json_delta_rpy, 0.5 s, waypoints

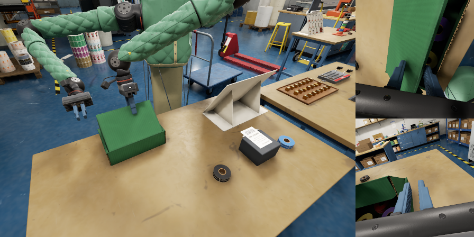R 711 -399 161, 91 37 -20, 37 -93 -4, 15. L 680 -193 158, 30 14 -94, -85 -42 -34, 36. Base. Camera 1326 -66 611, -78 9 -62, 10 99 1

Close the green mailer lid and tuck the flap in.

{"right": {"position": {"x": -0.3, "y": -0.2, "z": 0.0}, "rotation": {"roll": 0.1, "pitch": -0.1, "yaw": 0.0}}, "left": {"position": {"x": -20.7, "y": -10.0, "z": -42.0}, "rotation": {"roll": 7.1, "pitch": -14.2, "yaw": -1.3}, "grip": 0.36}, "base": {"forward": 0.0, "left": -0.1, "turn_left": 0.0}}
